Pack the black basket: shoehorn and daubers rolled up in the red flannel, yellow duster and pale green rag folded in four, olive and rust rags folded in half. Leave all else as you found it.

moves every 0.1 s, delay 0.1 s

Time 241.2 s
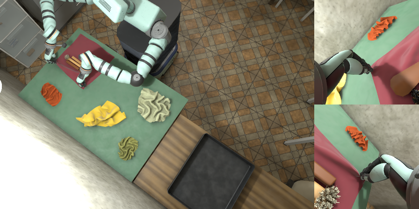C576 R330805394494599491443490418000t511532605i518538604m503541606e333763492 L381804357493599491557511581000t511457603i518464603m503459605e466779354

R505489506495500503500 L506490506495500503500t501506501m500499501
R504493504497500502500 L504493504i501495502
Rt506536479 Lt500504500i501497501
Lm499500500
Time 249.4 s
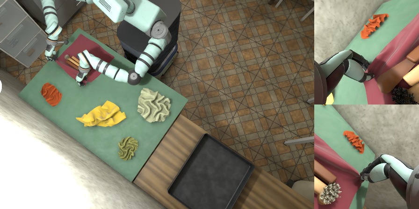C576 R331802396490598486444483419000t511533605i518538604m503541607e333762495 L378810362500600500557500582013t513475604i517449605m504450605e462780357

Lt500495500i500505500m500505500
Lt500495500i500505500m500505500
Lt500495500i500505500m500505500
Lt500494500i500505500m500505500
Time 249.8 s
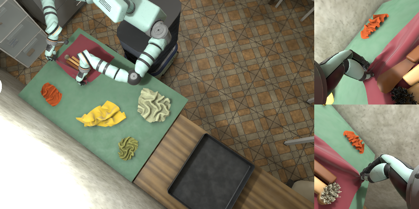C576 R331802396490598486444483419000t511533605i518538604m503541607e333762495 L378810362500600500557500582004t512472605i517454606m504456605e462780357

Lt500494500i500506499m500505500
Lt500493500i500506499m500504500
Lt500494498i500503499m500501499
Lt502480492i499512495m500507496
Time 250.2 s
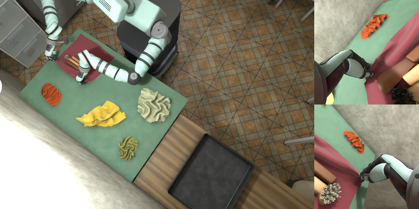C576 R331802396490598486444483419000t511533605i518538604m503541607e333762495 L378810362500600500557500582000t512470606i518458605m504460606e462780357

Lt504467484i497519490m501511494
L502499500t505461479i496522487m502513493
L503495500498500501500t505462479i494520488
L504490500497500502500i495522487
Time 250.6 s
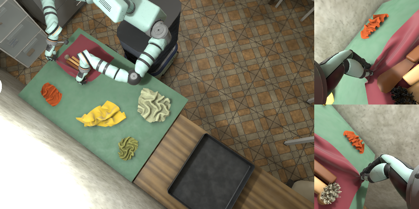C576 R331802396490598486444483419000t511533605i518538604m503541607e333762495 L378810362500600500557501582000t512468605i519460605m503462605e462780357

L506487500496500503500
L507487500495500504500i496523486
L508488500495500504500
L509488499494500504500
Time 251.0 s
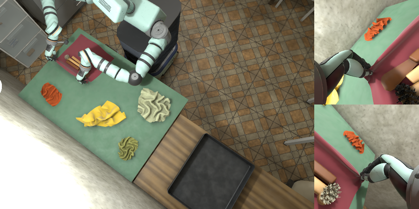C576 R331802396490598486444483419000t511533605i518538604m503541607e333762495 L380805362495600493557509582000t511466605i518460605m503461606e465778355

L509488498494500504500
L507491499496500503500
L505495499
hold
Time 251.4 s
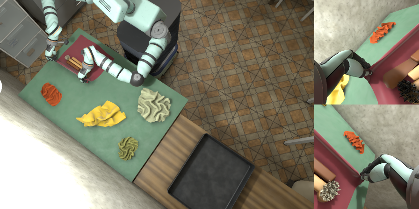C576 R331802395490598486444483419000t511533605i518538604m503540606e333762494 L382801361489598486557518580000t511466605i518459605m502460606e467777354

hold
hold
hold
hold
hold
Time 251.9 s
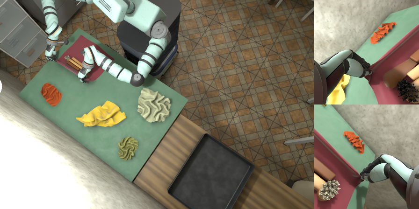C576 R331802395490598486444483419000t511533605i518538604m503540606e333762494 L382801361489598486557518580000t511465604i518459605m502459607e467777354

hold
Lm503515491
hold
hold
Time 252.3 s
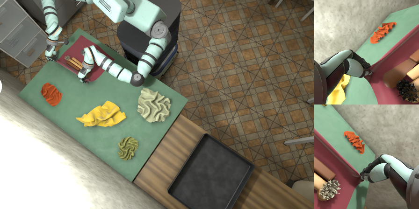C576 R331802395490598486444483419000t512533605i518538604m503540606e333762494 L383801361490598486557517581000t510465604i518459605m502458607e467777354

hold
hold
hold
hold
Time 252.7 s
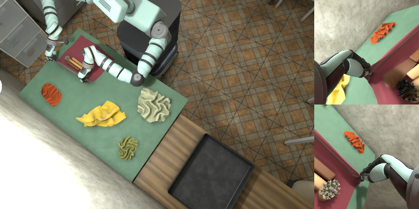C576 R331802395490598486444483419000t512533605i518538604m503540606e333762494 L382801361489598486557518580000t510464604i518460605m502458607e467777354

hold
hold
hold
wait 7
R503495505498500502500 L505495503498500501500
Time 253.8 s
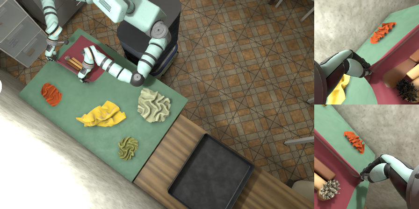C576 R331802395490598486444483419000t512533605i518538604m503540606e333762494 L383801361490598486557517581000t510464604i518460605m502458607e467777354

R506491509495500504500 L507492507495500503500
R508490511494500504500 L508490509494500504500
R509491511494500504500 L509490510494500504500
R509492512494500505500 L509492510494500504500
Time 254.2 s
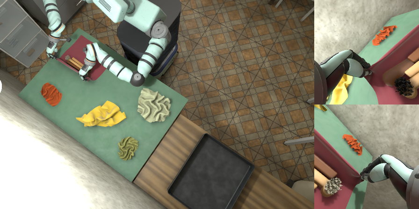C576 R334798399485596477445473421000t512533605i518538604m503540606e334760500 L385798365484596478555527579000t510465604i518460605m502458607e467776353

R509494512494500505500 L510494511493499504500
R510495513494500504500 L510496512493499504500
R510497514494500505500 L510498512493500505500
R509499514494500505500 L511499512494500505500
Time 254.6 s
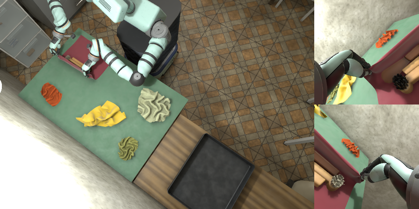C576 R338797404478592468447461424000t512533605i518538604m503540606e336758507 L388797369478592468553539576000t510464604i518460605m502458608e467775353

R508499511495500504500e500509511 L511500513494500504500
R505499507497500502500e498518505 L510501513494500504500
Re497517502 L509502512494500504500
L507501507
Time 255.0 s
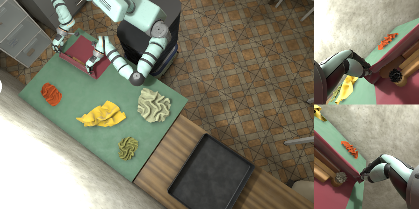C576 R340797407475590464449456426000t512533605i518538604m503540606e336763510 L392798374471587460550549571000t510465604i518460605m502458607e467776354

hold
R500498501
hold
hold
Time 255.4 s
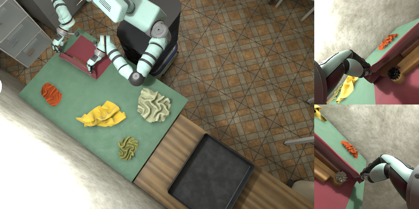C576 R340797407475590464449456426000t512533605i518538604m503540606e336763510 L392798375471587459550550571000t510465604i518460605m502458608e466776354

hold
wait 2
R501498500 L502498500
R501498499 L503498498 B499498499
R501498499
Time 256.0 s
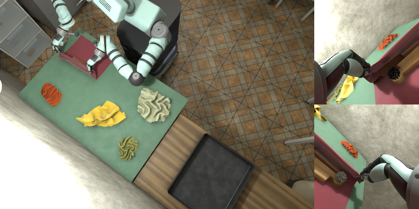C576 R340797407475590464448456426000t512533605i518538604m503540606e335763510 L392798375471587459550550571000t510465604i518460605m502458608e467776354

L502498500 B499498500
hold
R500498500
hold
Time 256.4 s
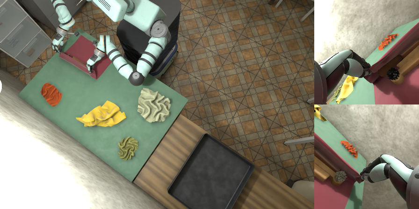C576 R340797407475590464448456427000t512533605i518538604m503540606e335764510 L392798375471587459550550571000t510465604i518460605m502458608e467776354

hold
hold
R504499505501496499500 L504499504500502500500
R507499508503492499500 L506499506500504500500
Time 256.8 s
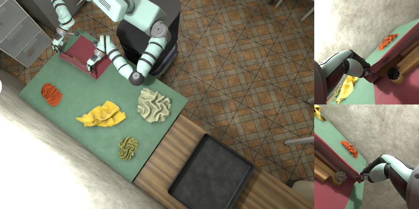C576 R340797408477590464450457425000t512533605i518538604m503540606e336763512 L392798375471587460551550570000t510465604i518460605m502458608e467777354

R507499510504491499500 L507499507500505500500
R507500510503490498500 L507500507500505500500
R506502510503491498500 L507502506500505500500
R506503510502492499500 L507503507500505500500
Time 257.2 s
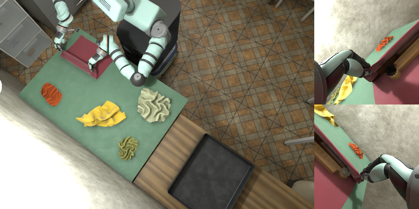C576 R343798412484592465460462417000t512534605i518538604m503540606e340756518 L394799378468587462556550566000t510465604i518460605m502458608e469778353

R506504510501492500500t506535480 L507503507500504500500
R506505510501493500500 L507504507500504500500
R505505509500494500500 L507504507500505500500
R505505508500495500500 L506504506500504500500
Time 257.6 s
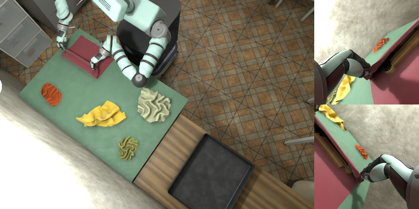C576 R346801415487593464469462413000t512535604i518540605m503540606e343750522 L396801381465587464560550562000t510465604i518460605m502458608e471780352

R503502506500497500500
R501500503
Rt506527483 L502499501
hold
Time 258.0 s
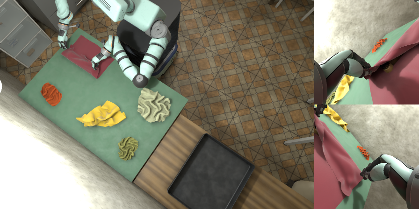C576 R346802417488593464471462412000t512541603i518538604m503537604e345748523 L397802382464587465561550561000t510465604i518460605m502458608e472780352

hold
Rt502504498i499498499m500502499
hold
Rt503510496i499493497m501499498
Rt505520489i498485492m501494496
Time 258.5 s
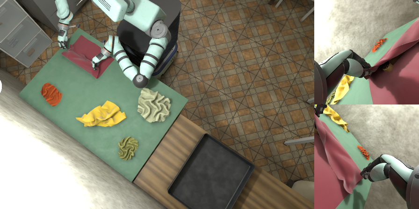C576 R346802417488593464471462412000t511541602i518540605m503540604e345748523 L397802382465587465561550561000t510465604i518460605m502458608e472780352

Rt503514493i499489495m500496498
Rt500499500i500499500m499501501
Rt501497500i502501501
Rt502497500i504502501m500501501
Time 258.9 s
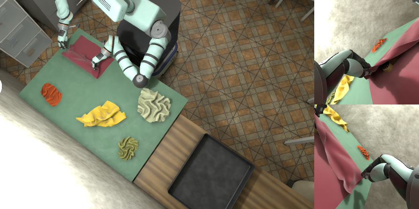C576 R346802417488593464471462412000t510541602i518539605m502540605e345748523 L397802382465587465561550561000t510465604i518460605m502458608e472780352

Rt500497500i502502501
Rt499497500
Ri501501500
Rt499497500
Ri501502501m499502501
